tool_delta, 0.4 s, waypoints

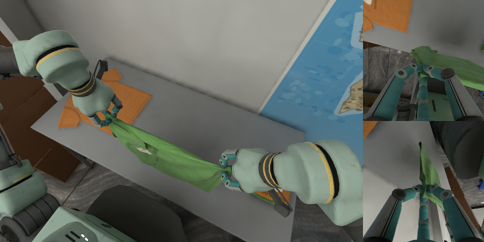R 130 462 149, -28 91 30, -96 -24 -15, 1, tips 0 -8 147, 7 5 148, -8 5 147. L -197 461 306, 6 99 14, 94 -11 34, 2, tips 0 7 147, 7 -5 148, -10 -6 146. Base. Camera 888, 2 85 53, 100 -3 0

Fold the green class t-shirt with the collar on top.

R512508489501499500529t500525483i469481473m529483475 L489492490499501501525t500477485i470518473m527517477 B500500500
